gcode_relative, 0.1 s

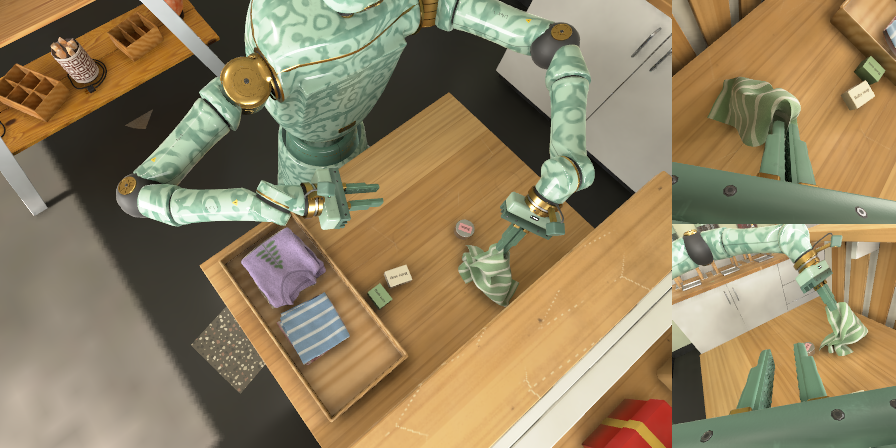R 470 -137 275, 32 90 -31, 94 -33 0, 22. L 689 82 148, 21 -52 -83, -83 -54 14, 2. Base. Camera 712 -375 1011, -30 18 -94, 53 85 -1

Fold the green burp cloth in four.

T2 G91 G1 X-3.2 Y-4.9 Z12.5 A1.3 B-0.9 C-1.5 S1.2
